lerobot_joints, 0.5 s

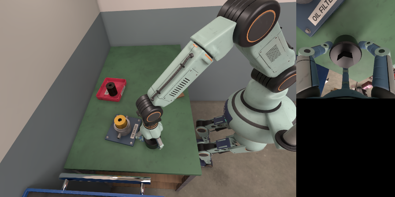R joints -30 33 93 -7 46 -163, 440 272 38, 0 0 -100, -95 -30 0, 74, tips 0 -45 146, 39 22 147, -40 23 147. Torso joints 227. Base. Camera 371 524 671, 17 -60 -78, -98 -19 -6
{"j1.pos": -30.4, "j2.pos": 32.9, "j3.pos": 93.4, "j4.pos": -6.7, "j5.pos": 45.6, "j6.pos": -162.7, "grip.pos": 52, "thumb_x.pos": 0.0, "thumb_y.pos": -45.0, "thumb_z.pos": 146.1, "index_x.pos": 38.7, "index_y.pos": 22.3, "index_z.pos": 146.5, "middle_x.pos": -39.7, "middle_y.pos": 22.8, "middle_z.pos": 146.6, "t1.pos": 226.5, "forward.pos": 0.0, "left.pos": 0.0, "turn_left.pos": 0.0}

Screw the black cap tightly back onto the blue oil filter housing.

{"j1.pos": -30.6, "j2.pos": 31.0, "j3.pos": 93.1, "j4.pos": -6.5, "j5.pos": 47.8, "j6.pos": -162.8, "grip.pos": 40, "thumb_x.pos": 0.0, "thumb_y.pos": -18.6, "thumb_z.pos": 139.0, "index_x.pos": 7.6, "index_y.pos": 4.8, "index_z.pos": 134.8, "middle_x.pos": -7.1, "middle_y.pos": 4.5, "middle_z.pos": 134.4, "t1.pos": 226.5, "forward.pos": 0.0, "left.pos": 0.0, "turn_left.pos": 0.0}
